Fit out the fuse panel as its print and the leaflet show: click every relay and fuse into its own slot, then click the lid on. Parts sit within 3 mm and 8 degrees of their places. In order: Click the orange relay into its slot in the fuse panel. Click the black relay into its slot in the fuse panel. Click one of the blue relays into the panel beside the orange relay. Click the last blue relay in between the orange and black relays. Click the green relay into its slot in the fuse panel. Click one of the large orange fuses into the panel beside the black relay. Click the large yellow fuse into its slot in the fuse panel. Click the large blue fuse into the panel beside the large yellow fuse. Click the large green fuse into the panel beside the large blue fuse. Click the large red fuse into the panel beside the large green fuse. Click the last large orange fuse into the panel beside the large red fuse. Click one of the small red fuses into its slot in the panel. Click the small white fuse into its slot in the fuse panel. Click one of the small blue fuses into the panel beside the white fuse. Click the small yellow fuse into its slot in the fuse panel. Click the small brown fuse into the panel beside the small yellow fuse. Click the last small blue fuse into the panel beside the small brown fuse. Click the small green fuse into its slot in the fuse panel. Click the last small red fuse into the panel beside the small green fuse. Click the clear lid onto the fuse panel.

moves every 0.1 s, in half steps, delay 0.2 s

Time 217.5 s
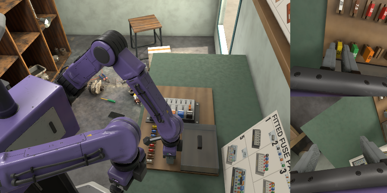C544 R482657320500600500548500588094e404596291 L513719377500600500514500599018e468599403

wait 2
L499498502
L499486502
L500464500
L500442504500492500500
L503428512500476500500
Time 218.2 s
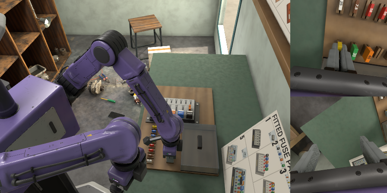C544 R482657320500600500548500588094e404596291 L513719377500600500514500599008e467598404

L508426527500462500500
L514434545500454500500
L518448560500452500500
L521462572499452502500
